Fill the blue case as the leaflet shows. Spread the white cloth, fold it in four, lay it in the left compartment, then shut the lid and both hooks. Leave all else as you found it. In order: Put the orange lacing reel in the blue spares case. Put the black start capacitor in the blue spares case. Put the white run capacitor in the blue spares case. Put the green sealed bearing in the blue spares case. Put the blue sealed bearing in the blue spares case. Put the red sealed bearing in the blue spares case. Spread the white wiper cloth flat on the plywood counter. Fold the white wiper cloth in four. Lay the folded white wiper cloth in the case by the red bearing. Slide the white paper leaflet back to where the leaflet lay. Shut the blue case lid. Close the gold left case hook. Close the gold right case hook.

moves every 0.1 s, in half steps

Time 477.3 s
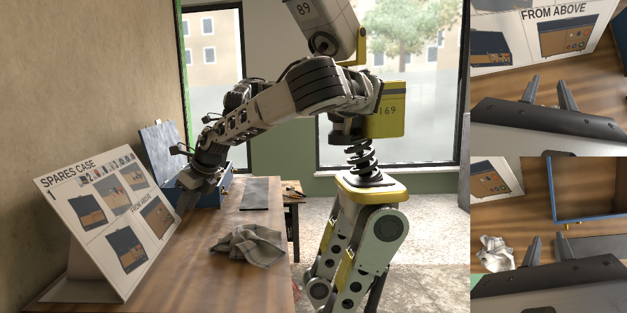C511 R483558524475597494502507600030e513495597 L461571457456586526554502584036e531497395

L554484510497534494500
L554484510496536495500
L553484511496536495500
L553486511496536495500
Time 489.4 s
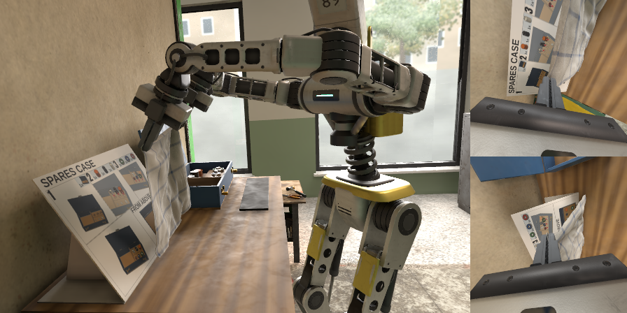C511 R452520497445584497583554491002e485489569 L445524434448583519583555490003e544485410

hold
hold
hold
hold
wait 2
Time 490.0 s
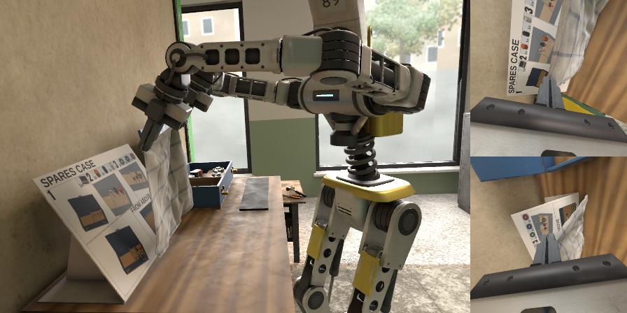C511 R452520497445584497583554491002e485489569 L445524434448583519583555490003e544485410

hold
R499510502 L498504495
R496520503 L496510495
R494536503 L493518496
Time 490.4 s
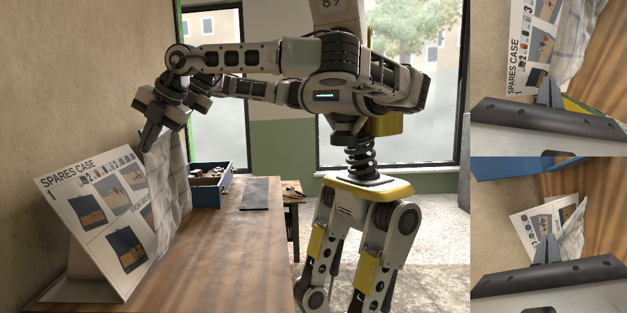C511 R452523497445584497583554491002e485490569 L444526434448583519583554490003e544485410

R494550503 L493524496
R506558501 L507530495500498500500
R524560498 L525538491
R550558493e497516496 L552546488e543498451
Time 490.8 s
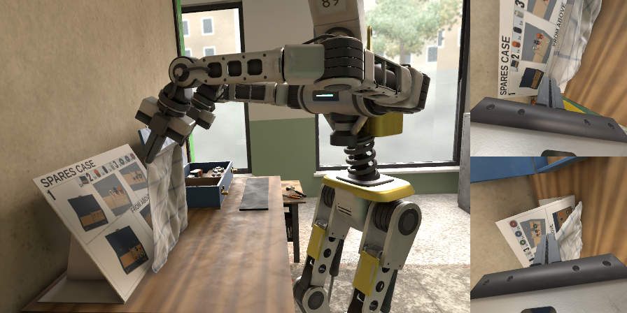C511 R454534497445584497583554491002e484495570 L447533434448583519583555491003e545488407

R571558492 L574552486
R584556490 L587554484
R587556492 L591558485
R586560491 L590560486
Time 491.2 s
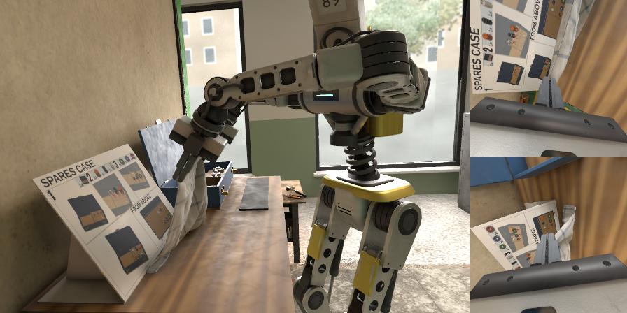C511 R471546495445583497583555491002e483499567 L465544431447583518583555491003e558488395

R585562492 L587562487e563510457
R583564491 L586566486e563512462
R583566491e496522445 L586568486e561520465
R583568491e500516438 L585570488e558522470
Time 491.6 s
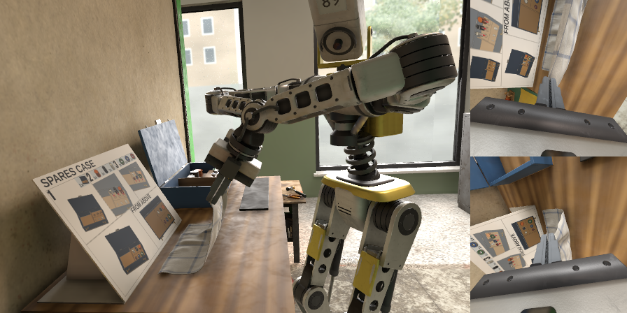C511 R489559493445583497583555491002e482505557 L483558429448583518583555491003e571491387

R580568492e504516431 L582574489
R575572494e509518427 L579576489
R573576493e513514420 L578578488
R570576493e518528423 L573578488
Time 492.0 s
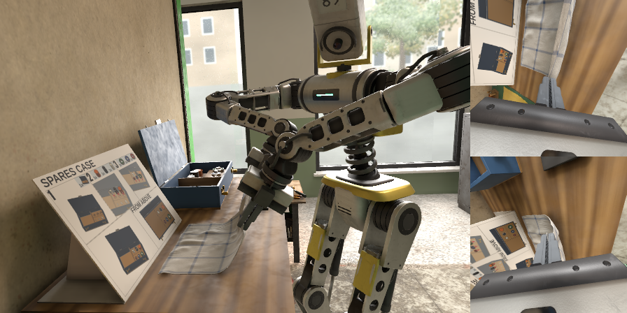C511 R504575491445583497583555491002e484508542 L499574428448583518583555491003e582498382

R566572496e524550433 L569576491
R559566497502500501500e525558443 L559568492499500502500
R550562496e527542444 L551562492500500504500
R540554497501500503500e527520444 L542554494
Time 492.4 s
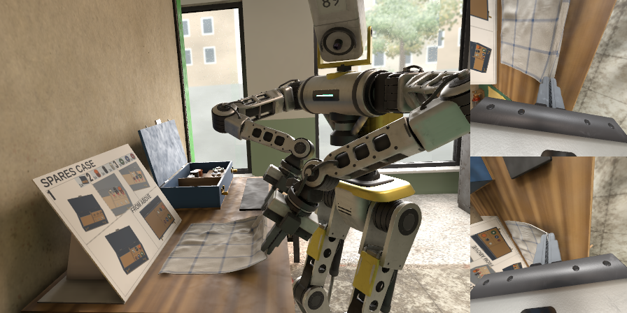C511 R515588490444583498582556491002e489517529 L511588426446582519582556490003e591506381

R533546498501500503500e524522456 L535546494501498503500
R525534500e520524472 L525534496501498503500
R517524503502500501500 L515522497
L508510498
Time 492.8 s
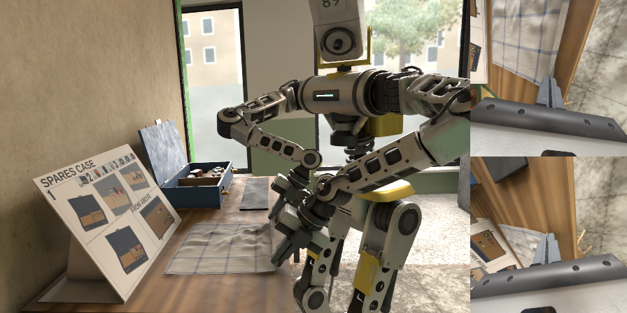C511 R520594489442581498581558490002e493521522 L515594426445581519581557491003e594510380

hold
R503502502
hold
R503502502501498498518 L501500498500498500518
hold
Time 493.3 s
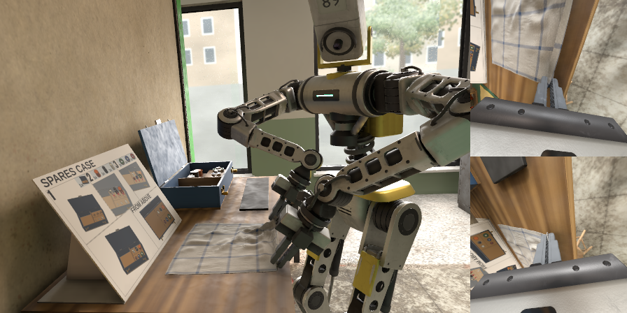C511 R520595489442582498581557491014e493522522 L515595425445581519581557491020e595511380

L503500502500500500500
R502504501500500500500
R502502501501500498516 L503500502500500500516
R507494499501500494500 L506492501500500496500
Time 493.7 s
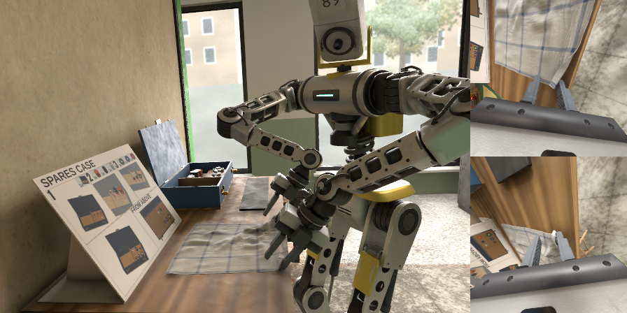C511 R518593490441581498580559490033e493521522 L514593426444581518581558490035e595510380

R520490497499498486500 L515490497499498486500
R514474499498498478500 L509472496497498480500
R497462501498500471500 L493458501494500474500e469466501
R469468503499502465500 L465466501491500467500e431472509
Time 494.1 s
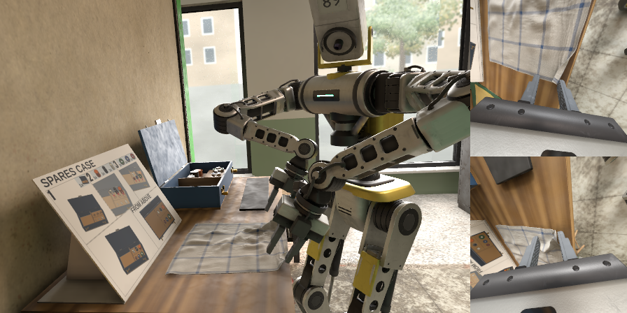C511 R521588489454589497588546490036e489517528 L516588425456588516588546490037e592505380

R442478504502502464500 L438478500490498465500
R424484505500502463500 L418486500488496464500
R417488504500502463500 L410488500487496463500
R417490504502500464500 L410488500487498465500
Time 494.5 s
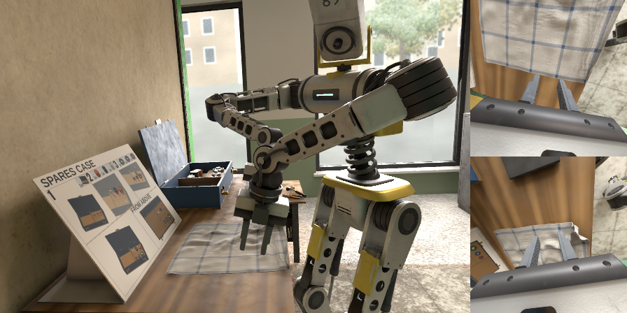C511 R506584490479598499597520489036e483509550 L500585424481598507597520489037e567500388

R424490505502500467500 L417490501488498468500
R442492504501500473500 L437492502490498476500
R462494502501500482500 L458494502493498484500
R483498502 L480498498
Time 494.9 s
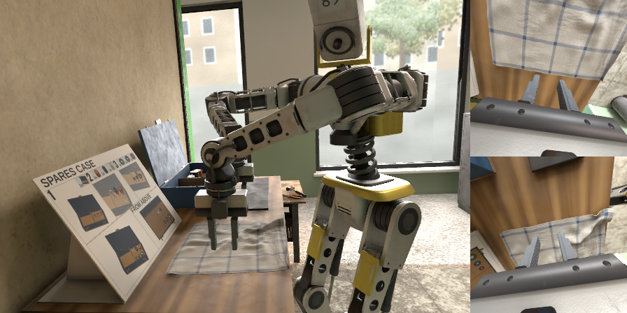C511 R493583491499600500599501489036e482508559 L486583425500600501599500489037e549502401

hold
R500500500500500500500
hold
hold
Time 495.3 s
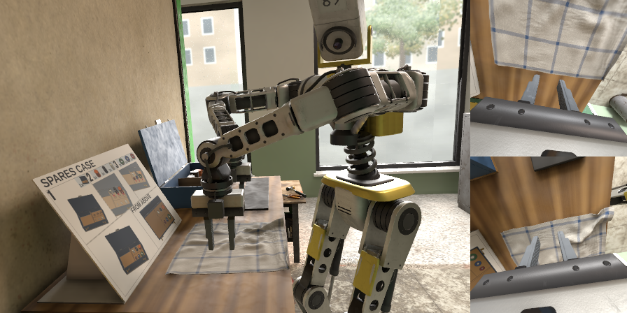C511 R492582491500600500599500489036e482508560 L485583425500600500599500489037e548502402

R503508499 L501508498
R505518498 L504516500e499500502
R508532498 L508532502
R511542497 L511542504
